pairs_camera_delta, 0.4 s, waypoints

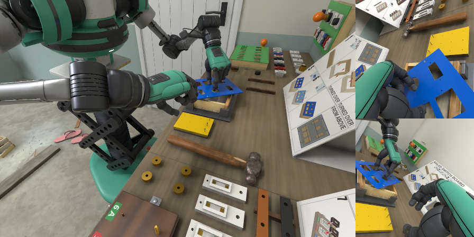R 11 -35 420, 41 48 78, 68 -73 9, 34, tips 15 23 124, 24 71 126, 6 71 125, -10 41 66, -21 39 59. L 132 -126 648, 3 78 63, -28 -60 75, 16, tips 15 -24 124, 15 -67 125, 6 -44 63, -10 -41 57, -22 -41 52. Base. Camera 1185, -2 -78 -62

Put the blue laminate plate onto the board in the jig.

R: position x=+0 y=+0 z=+0 thumb thumb_x=+0 thumb_y=-1 thumb_z=+0 middle middle_x=+0 middle_y=+0 middle_z=-1 little little_x=+0 little_y=+0 little_z=+0 | L: position x=+2 y=+0 z=+0 rotation rx=-0.4 ry=-13.7 rz=-10.7 grip=-15 thumb thumb_x=+1 thumb_y=-17 thumb_z=-4 index index_x=+2 index_y=+16 index_z=-4 middle middle_x=+0 middle_y=-1 middle_z=-1 ring ring_x=-1 ring_y=-3 ring_z=-2 little little_x=+0 little_y=-1 little_z=-1 | base forward=+0 left=+0 turn_left=+0.0
